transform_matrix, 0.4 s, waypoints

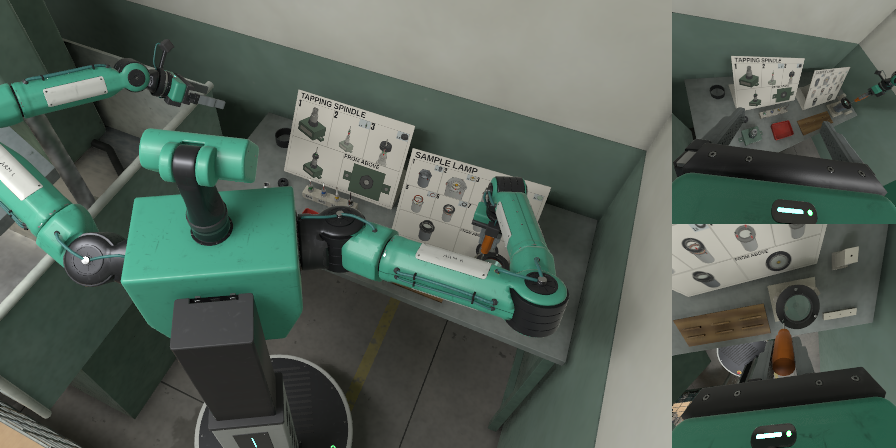R 207 -665 1089, 0 -1 -100, -50 -86 1, 25. L 562 42 1345, 23 -78 -58, -85 -45 27, 110. Base. Camera -562 -188 2283, 59 -5 -81, -9 -100 -1
right matrix: 0.863 -0.504 -0.005 0.207 -0.504 -0.863 -0.008 -0.665 0.000 0.009 -1.000 1.089; gripper: 0.025
left matrix: 0.473 -0.850 0.234 0.562 -0.430 -0.454 -0.781 0.042 0.769 0.268 -0.580 1.345; gripper: 0.110
base: 0.000 0.000 0.000

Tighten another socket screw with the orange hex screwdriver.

right matrix: 0.936 0.352 -0.007 0.208 0.352 -0.936 -0.003 -0.664 -0.007 0.001 -1.000 1.089; gripper: 0.000
left matrix: 0.472 -0.850 0.235 0.562 -0.429 -0.454 -0.781 0.043 0.770 0.268 -0.579 1.345
